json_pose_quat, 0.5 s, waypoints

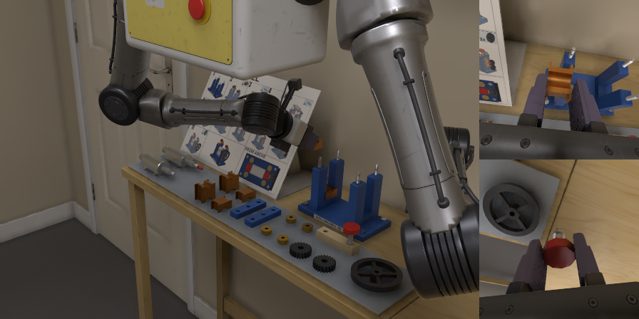R 273 -261 138, 0 0 -100, 50 -87 0, 34. L 343 108 198, 84 -1 -54, -1 -100 0, 29. Base. Camera -568 -680 668, 61 68 -40, 75 -67 1
{"right": {"position": [0.273, -0.261, 0.138], "rotation": [0.001, -0.967, -0.256, -0.001], "gripper": 0.034}, "left": {"position": [0.343, 0.108, 0.198], "rotation": [0.001, 0.878, -0.004, 0.478], "gripper": 0.029}, "base": [0.000, 0.000, 0.000]}

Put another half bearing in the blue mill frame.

{"right": {"position": [0.273, -0.261, 0.139], "rotation": [0.002, -0.967, -0.257, -0.002], "gripper": 0.000}, "left": {"position": [0.376, -0.009, 0.228], "gripper": 0.000}}
